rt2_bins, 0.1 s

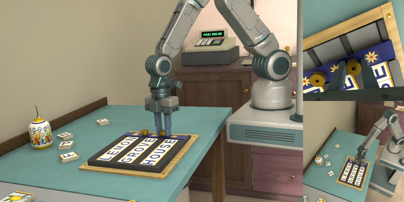R 329 378 41, 0 0 -100, -99 15 0, 26. Base. Camera -225 1309 398, 52 -82 -22, -85 -52 -8

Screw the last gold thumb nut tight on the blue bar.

0 128 128 128 128 128 86 255 128 128 128
